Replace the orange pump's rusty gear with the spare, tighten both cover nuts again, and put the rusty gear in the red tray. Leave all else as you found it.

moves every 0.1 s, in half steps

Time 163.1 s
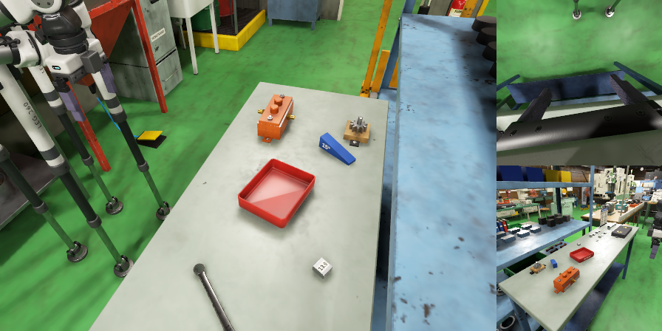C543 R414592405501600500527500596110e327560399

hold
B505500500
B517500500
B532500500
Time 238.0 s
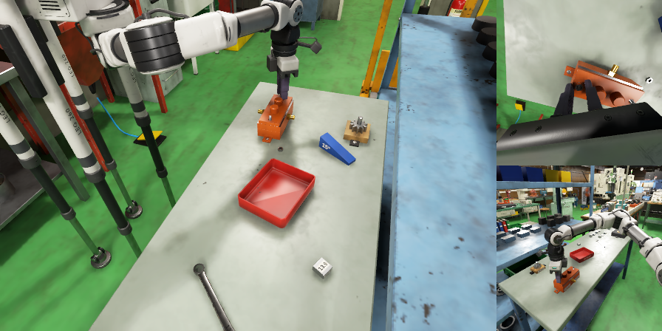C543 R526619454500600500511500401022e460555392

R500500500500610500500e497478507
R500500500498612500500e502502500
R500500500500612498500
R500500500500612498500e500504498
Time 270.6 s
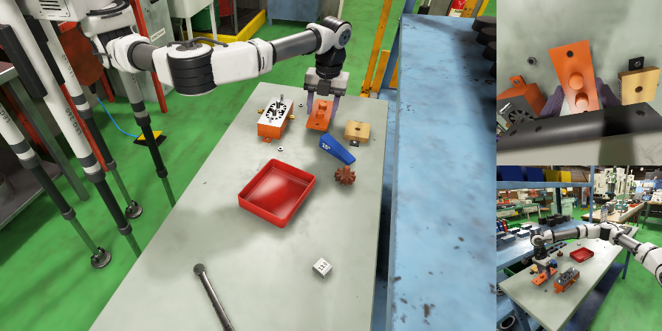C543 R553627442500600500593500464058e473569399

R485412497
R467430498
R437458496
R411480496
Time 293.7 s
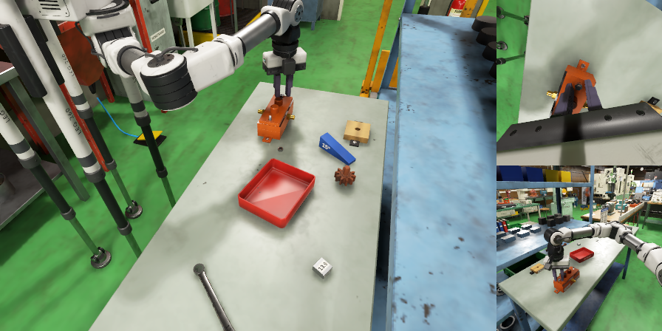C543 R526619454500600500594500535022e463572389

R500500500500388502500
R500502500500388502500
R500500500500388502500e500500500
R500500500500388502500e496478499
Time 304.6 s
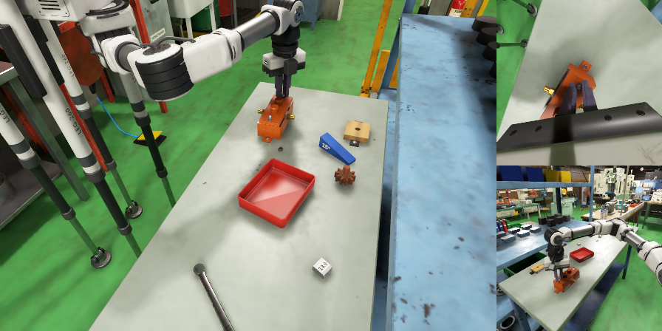C543 R526620454500600500594501533012e462566390

R502500500500612498500
R502500500498612499500
R502500501498614499500
R502500501500614498500
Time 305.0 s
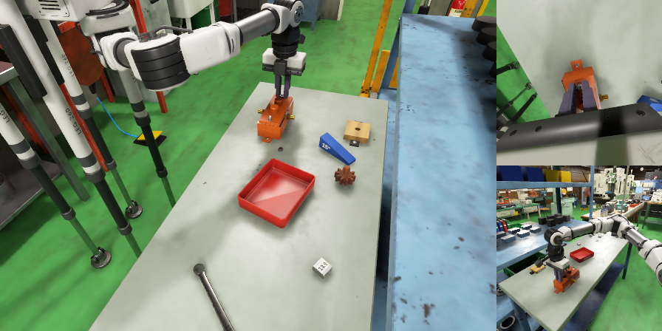C543 R525620454499600500588500453012e461561390

R502500500500612498500
R502500500500612498500
R502500500498614499500
R502500500498614499500
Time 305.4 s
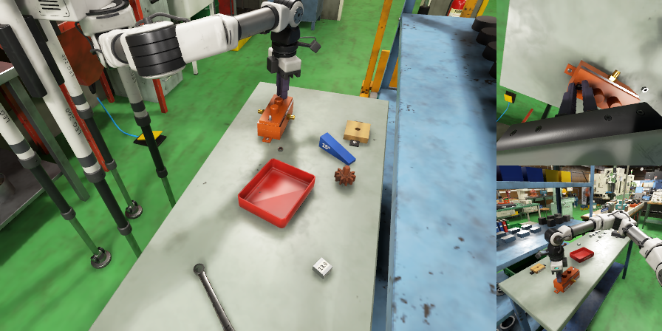C543 R525620454500600500525500403012e460555391

R502500500498612499500e497476507
R502500500498612499500e500496502
R502500500498612499500e502506500
R502500500500614498500
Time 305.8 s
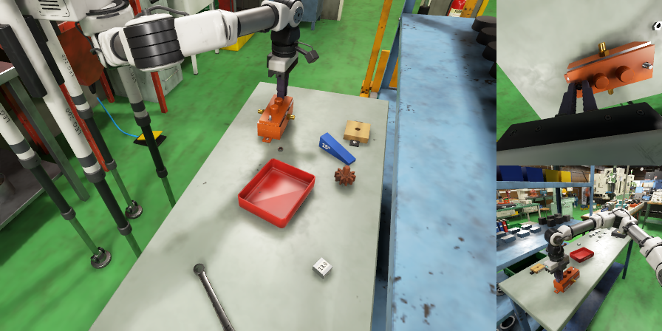C543 R525620454500600500447500415012e460554392

R502500500500612498500e500496502
R502500500498606499500e501506498
R502500500498594500510
R502500500500558500500
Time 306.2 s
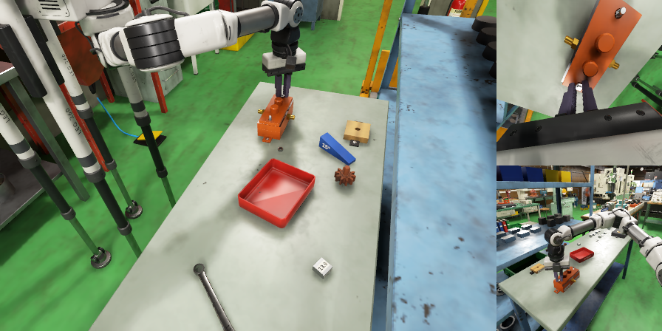C543 R526620454500600500403500476012e460553392

hold
hold
hold
hold
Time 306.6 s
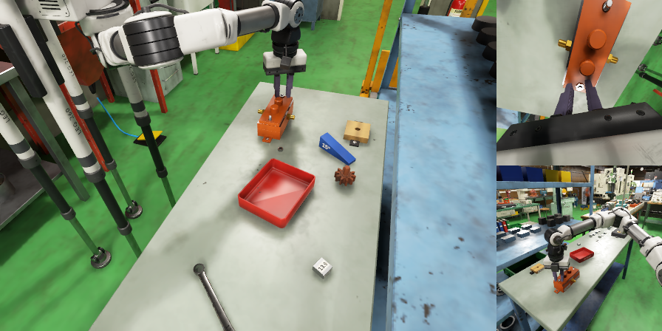C543 R526620454500600500401500485022e460552392

R500500500500494500500
R500500500500462500500
R500500500500424500500
R500500500500402500500
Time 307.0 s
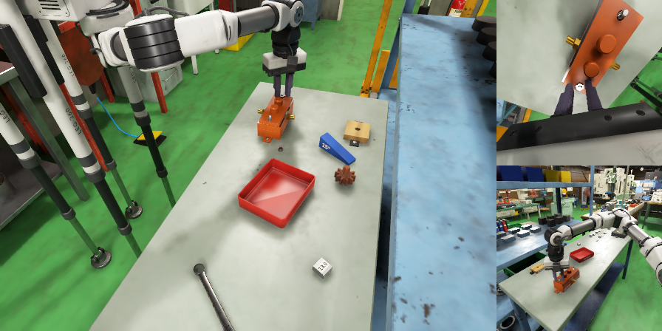C543 R526620454500600500409500458022e460554392

R500502500500394500500
R500500500500390500500
R500500500500388500500
R500500500500388502500e504534493
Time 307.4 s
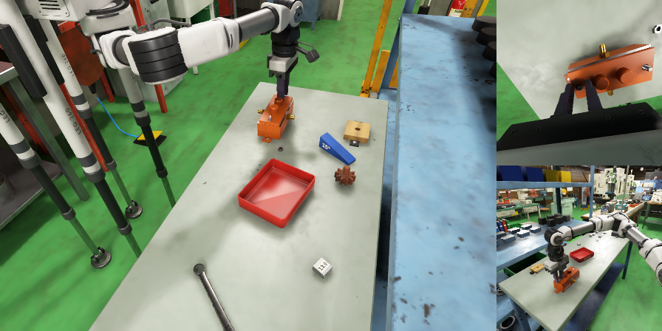C543 R526620454500600500457500410022e461559391

R500500500500388502500
R500500500500388502500
R500500500500388500500
R500500500502390500500
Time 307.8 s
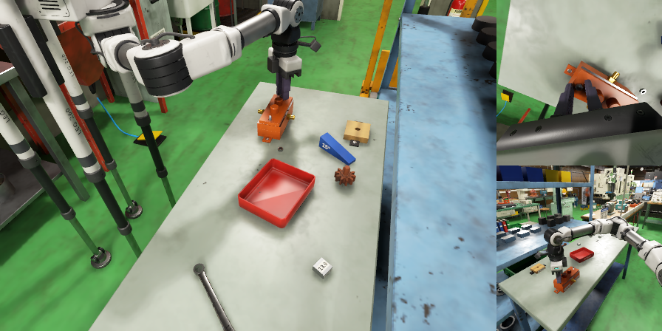C543 R526620454500600500547500412022e462565390

R500502500502390501500
R500500500500388502500
R500500500500388500500
R500500500500390500500
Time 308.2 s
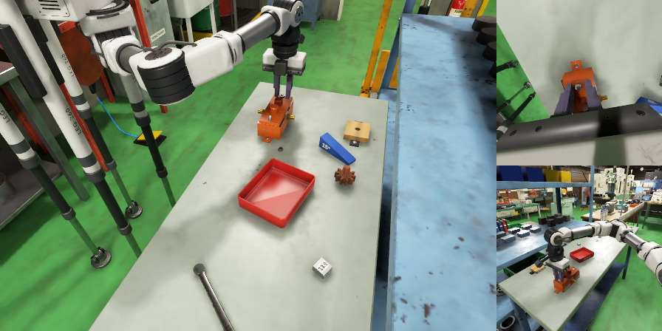C543 R526620454500600500597500475022e462569389

R500500500500390500500
R500500500500388502500
R500500500500388502500
R502500500500388500500
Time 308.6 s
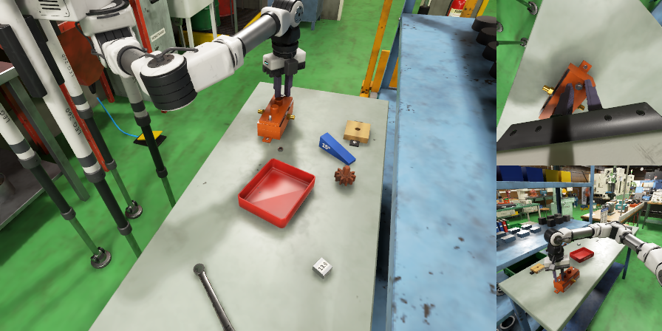C543 R526620454500600500584500554022e463572389

R500500500500388500500
R500500500500390502500e504520501
R500500500500390502500
R500500500500388502500
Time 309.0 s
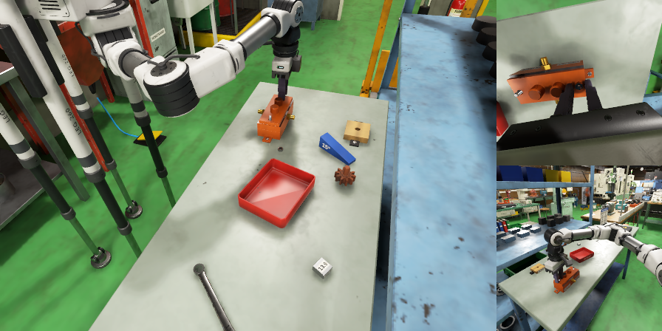C543 R526620454500600500518500598022e464575389

R500500500500388500500
R500500500500396500500
R500500500500408502500
R500500500500444502500
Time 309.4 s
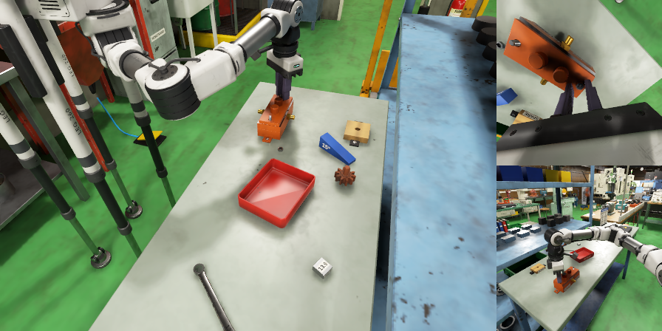C543 R526620454500600500445500584022e464577390

R500500502500480500500
hold
R500500500500500500487
hold
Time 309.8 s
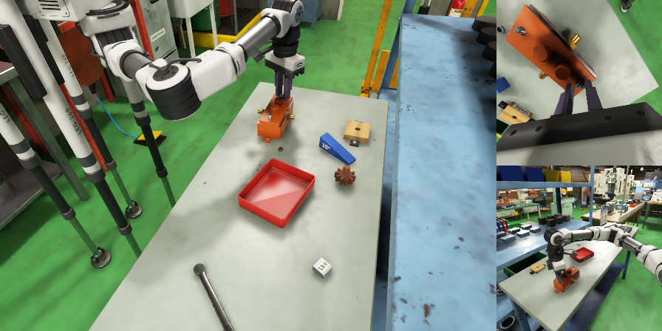C543 R526620454500600500438500578022e464577390

hold
hold
R500500498500500500495
hold
hold
R501500498500500500504
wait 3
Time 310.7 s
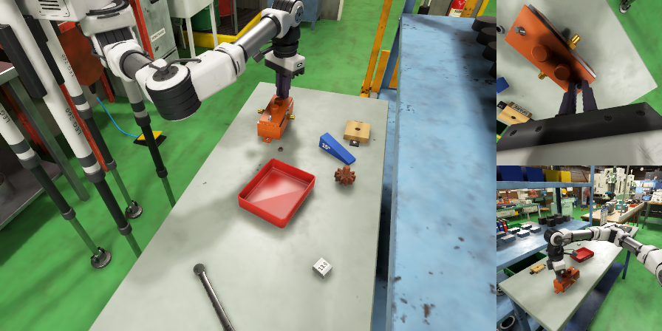C543 R526620454500600500438499578012e464577390

hold
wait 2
R501500498500528498490
R501500498500560498500
R500500498498586499500e493468497
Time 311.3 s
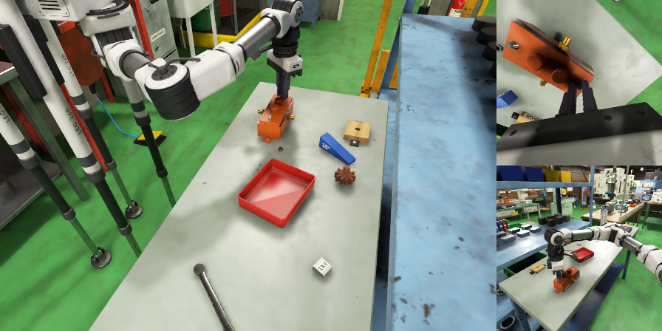C543 R526620454500600501462500592012e464577389

R500500498498604500500e491454498
R500502498498610500500
R500502500500612500500
R500502500500612500500
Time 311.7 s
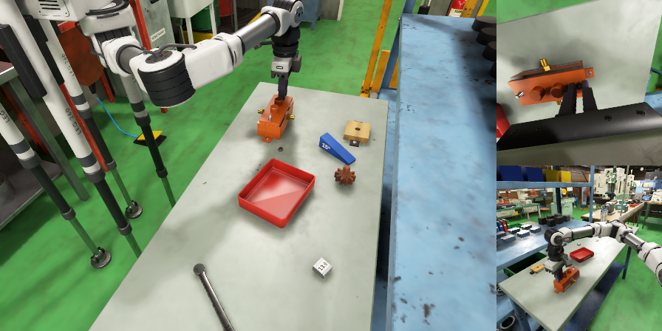C543 R526620454500600500541500591012e463570389

R500502500498612500500
R500502500498610499500
R500502500498610499500
R500502502500612500500
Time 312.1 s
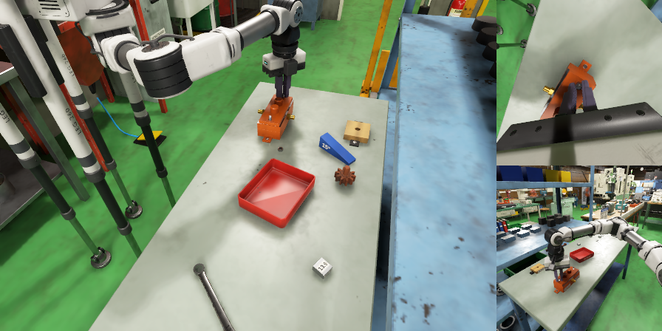C543 R526620454500600500595500532012e462565390

R500502502500612500500
R500502502500612498500
R502502501500612498500e499488502
R502502501500610498500e500496502
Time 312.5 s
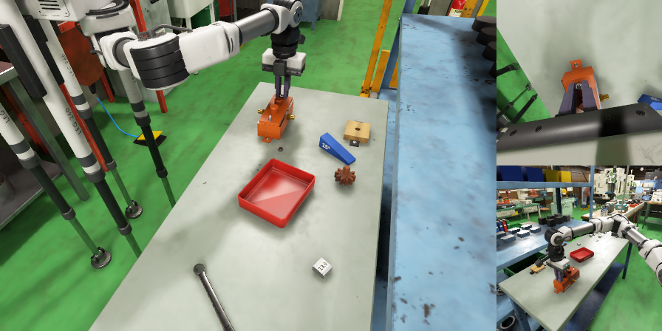C543 R525620454500600500588500452012e461561390

R502502501500610498500
R502502501500612498500
R504502501500612498500
R504502501500612498500
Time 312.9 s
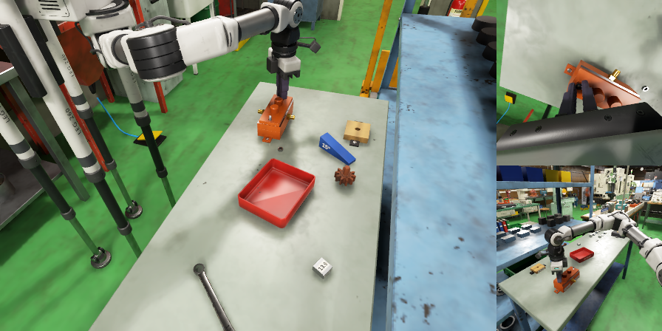C543 R525620454500600500524500403012e460557391

R504502501500612498500
R504502501498610499500
R504502499498608499500e499482506
R504502499498594499500e500496502
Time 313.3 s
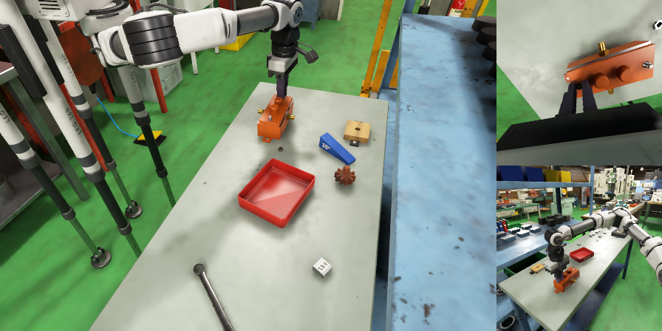C543 R525620454499600500447500415012e460552392

R504502499500574498500
R504502499500542498500
hold
hold
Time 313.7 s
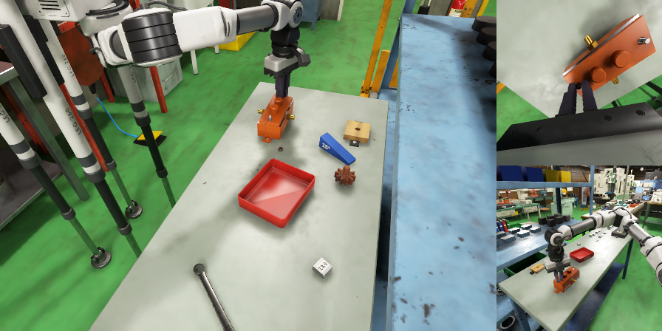C543 R525620454500600500428500431012e460551393

hold
R500500500500500500500
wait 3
R502500500500494500512
R503502497500490500500
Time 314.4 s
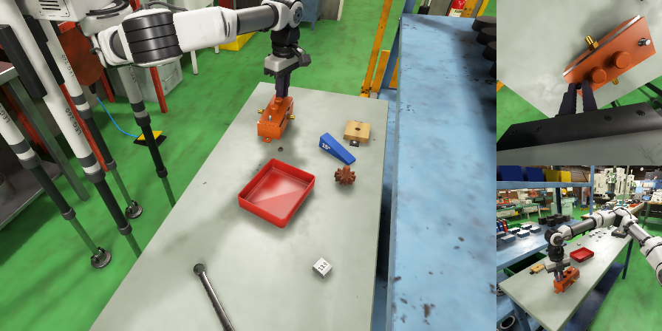C543 R525620454500600500430500429012e460551393

hold
hold
hold
hold
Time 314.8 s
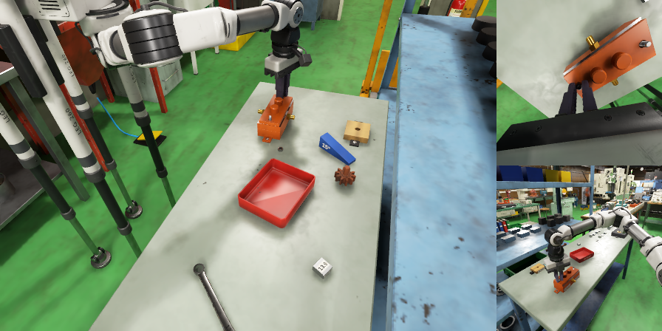C543 R526620454500600500431500428019e460552393

hold
hold
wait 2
R500484498500498500500
R499468494500492500504e495502495
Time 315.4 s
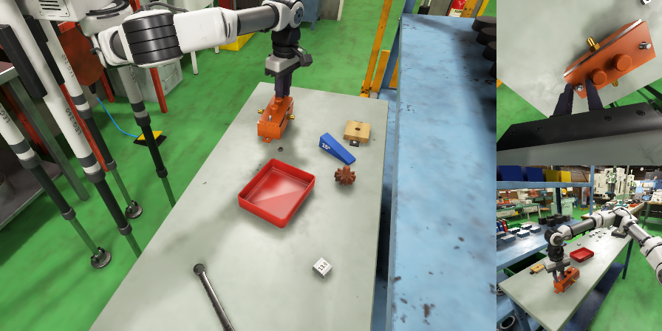C543 R526619454500600500431500427024e459551393

R496462476500472500500e484510485
R496468456500450500500e474514477
R495480435500428500500
R494494421500412500500
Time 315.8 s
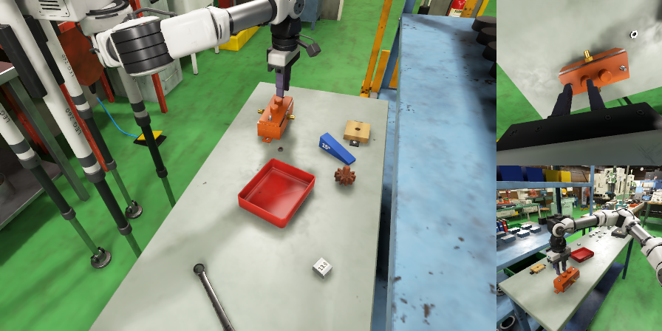C543 R525612445500600500460500408028e454554388

R492500415500404500500
R492500414500402502500
R490500414500400502500
R490502414500402500500
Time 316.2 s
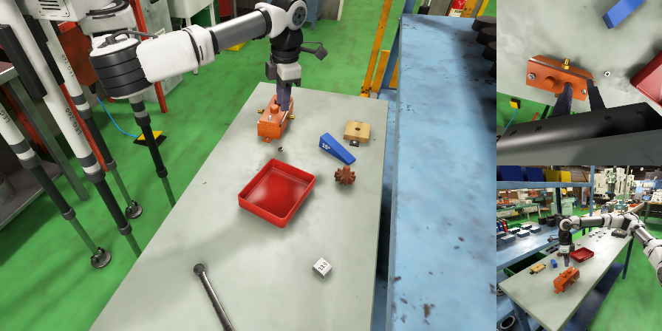C543 R523612427500600500530500405028e445561381

R491510418500406500500
R493522428500414500500
R496542448500436502500
R496558466500460500500
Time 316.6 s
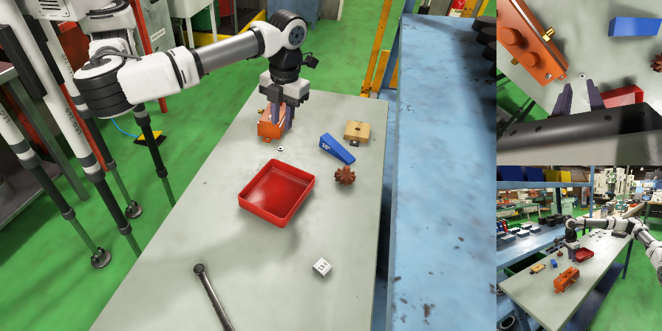C543 R522617411500600500579500438028e438568377

R498554484500480500500
R499538496
R500520502
hold
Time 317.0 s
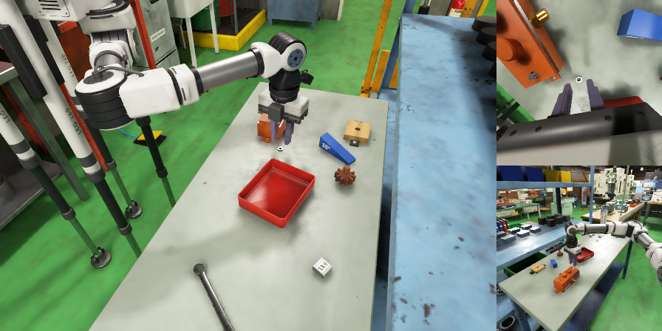C543 R521626409500600500584500446028e437572376

hold
hold
R500516500
R500534500
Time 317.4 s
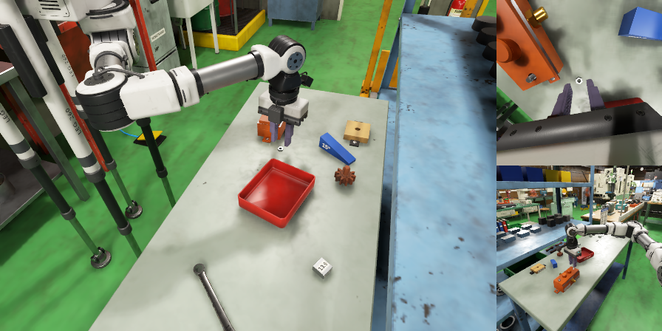C543 R521628409500600500584500445028e437573376

R500538500
R500530500
R500516500
hold
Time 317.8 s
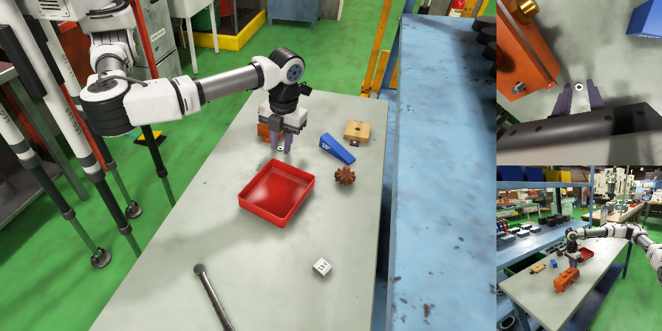C543 R521634409500600500584500445028e437576376

hold
R500500500500500500481
hold
hold
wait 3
